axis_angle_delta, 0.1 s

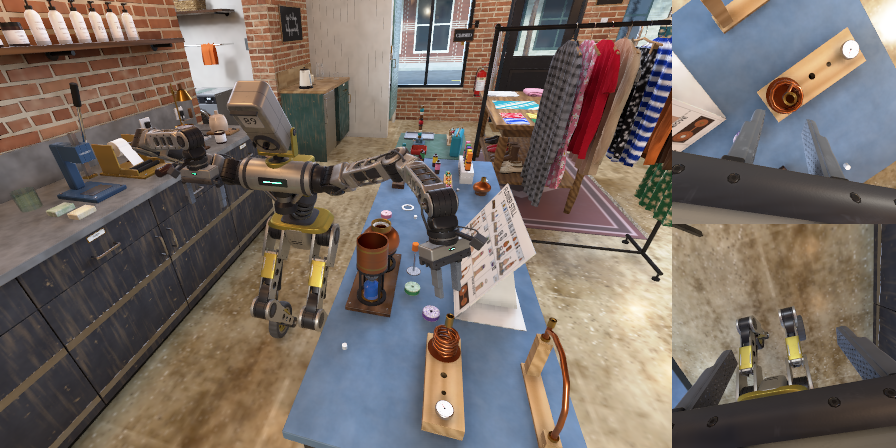R 315 -134 281, 0 0 -100, 0 -100 0, 110. L 475 630 217, 21 20 -96, 69 -73 0, 42. Base. Camera 1098 569 751, -81 -27 -51, -29 95 -4

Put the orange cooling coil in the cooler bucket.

right position: 0.0 0.0 0.0
left position: 0.5 0.1 -0.1; rotation: 0.56 -0.37 -0.74 1.1
base: 0.0 0.0 0.0
